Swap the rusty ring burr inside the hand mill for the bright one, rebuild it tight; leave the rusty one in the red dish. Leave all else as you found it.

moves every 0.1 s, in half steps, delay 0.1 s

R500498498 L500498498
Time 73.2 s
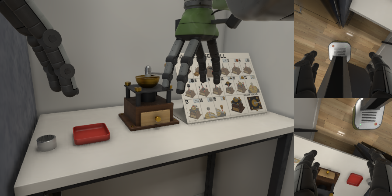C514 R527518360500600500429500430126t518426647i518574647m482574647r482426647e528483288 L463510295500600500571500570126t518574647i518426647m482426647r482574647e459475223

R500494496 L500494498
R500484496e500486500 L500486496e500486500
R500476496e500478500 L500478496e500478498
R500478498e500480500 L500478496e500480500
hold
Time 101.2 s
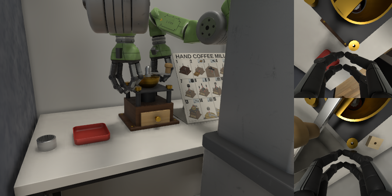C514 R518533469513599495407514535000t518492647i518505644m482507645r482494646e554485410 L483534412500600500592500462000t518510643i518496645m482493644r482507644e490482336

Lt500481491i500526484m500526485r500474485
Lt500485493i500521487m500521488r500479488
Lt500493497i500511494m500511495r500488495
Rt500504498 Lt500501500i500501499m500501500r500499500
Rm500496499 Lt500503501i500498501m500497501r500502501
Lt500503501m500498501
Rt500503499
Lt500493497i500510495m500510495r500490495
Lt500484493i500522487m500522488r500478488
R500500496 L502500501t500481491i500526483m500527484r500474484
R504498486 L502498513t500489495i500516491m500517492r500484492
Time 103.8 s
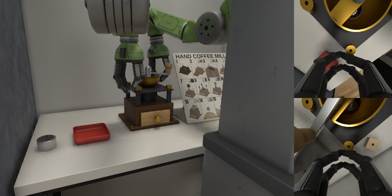C514 R512533469513599495407514534000t518495645i518502643m482505645r482495646e549484413 L488533413499600500593501462000t517499640i518491647m482495644r482505644e490483335

R479498515t501505497i500496499m500492496r500508496 L534500479i500513494m500509495r500491495
R525498508t501515492i500483491m500480489r500520488 L492498490t501492495i500522486m500521487r500479487
R563498489t501523487i500474483m500471482r500530481 L449498506t500486493i500527482m500527483r500473483
R574498475t500523487i500474483 L430498523i500528482
R552498469i500474484 L449498530t500486494m500527484
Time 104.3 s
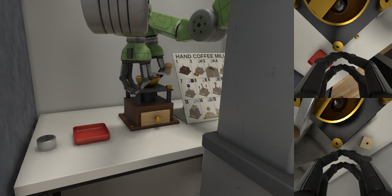C514 R515533470513599495407513535000t519494646i518503644m482505645r482495645e553486411 L488534411500600500592500462000t518504641i518495645m482495644r482505644e490482335

R517500475 L484500526i500529481r500473484
R475500494t500522487r500528482 L525500506t500486494i500530481
R448500513t500515492i500483491m500481490r500519489 L552500485t500493497i500522487m500519490r500481490
R432500519t500508496i500494497m500491496r500510496 L564500471t500501501i500512494m500509496r500491496
R439498519t500502499i500502501m500499500r500501500 L568502469t501511505i500506498m500501500r500500501
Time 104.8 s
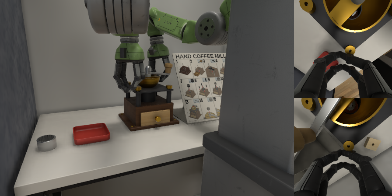C514 R512534469513599495407514534000t518495646i518501643m482505645r482495645e549484413 L488533413499600500593501462000t517497639i518490648m482494645r482505644e490483336

R477498514t501506497i500497499m500493497r500508497 L535502477t502503501i500519491m500512494r500488494
R524498507t501515492i500484491m500480489r500520488 L492498490t501491494i500527483m500524485r500476485
R564500492t500522487i500474484m500471482r500529481 L448498508t500484491i500529480m500528482r500472481
R574498475t500522487i500474484m500471482r500529481 L432498524r500473483
R553498467t500523487i500474484 L447498529i500529480r500473483
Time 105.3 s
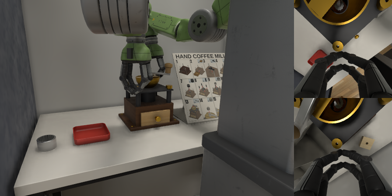C514 R515533470513599495407514535000t518494646i518503643m482505645r482495645e553486411 L488534411500600500592500462000t518504642i518495646m482495644r482505644e490482335

R517498475r500529482 L482498522i500530480m500528483
R475500494t500522487r500528482 L522500502t501485492
R448500513t500515491i500483491m500481489r500519489 L551500482t500491496i500521488m500519490r500481490
R432500519t500508495i500494497m500491495r500510495 L566500472t500499500i500512494m500509496r500491496
R439500519t500502498i500503501m500500499r500501499 L565500474t501508504i500505498m500501500r500499500
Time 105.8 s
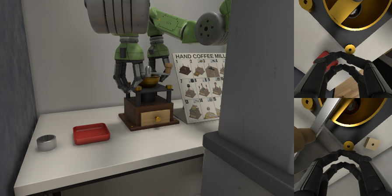C514 R512533469513599495407514535000t518494646i518501643m482505645r482495645e549484413 L489533412499600500592501462000t517501641i518493647m482495644r482505645e490483335

R476498513t500506497i500497499m500493496r500508496 L530500481t501503502i500510496m500507497r500493497
R521498508t500516492i500485492m500480489r500520489 L487498490t501492496i500521487m500520489r500480489
R560498490t500523487i500475484m500471482r500529482 L448498508t500483491i500530480m500529482r500471482
R576498476t500499501i500505503m500503502r500497502 L432498524t500483491i500530480
R553498478t500501501i500503504m500501503r500500502 L449498530
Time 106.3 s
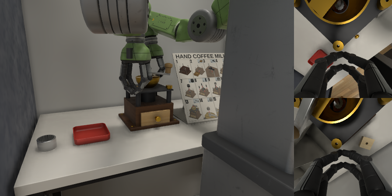C514 R514533470513599495407514535000t518494646i518503643m482505644r482495645e553486411 L487534411500600500592500462000t518505643i518495646m482495645r482505645e490482335

Ri500502503m500500502 L484498523
Rt500503499i500499500m500498499r500503499 L523500505m500528483
Rt500513494i500485493m500484492r500516492 L550502484t500490496i500522488m500519490r500481490
Rt500521489i500474485m500473484r500528484 L567500471t500498500i500512494m500509496r500490496
Rt500513494i500484492m500483492r500517492 L570500470t501508503i500506498m500501500r500499500
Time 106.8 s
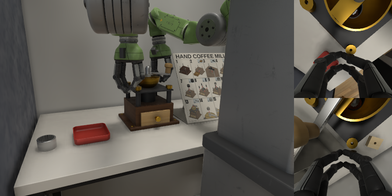C514 R518533469513599495407514534000t518494647i518505646m482506646r482495646e554487410 L488534412500600500593500462000t517501642i518492647m482495645r482505645e490483335

Rt500504497i500495497m500494497r500506497 L533498480i500503499m500501500
Rt500502498i500498498m500497498r500503498 L488498493t500496498i500515492m500514493r500486493
Rt500502498i500498499m500497498r500503498 L444500510t500485492i500526483m500525484r500475484
Rm500497498r500503498 L427500523t500482490i500529480m500529481r500471481
L445498529t500482490m500528482r500472482
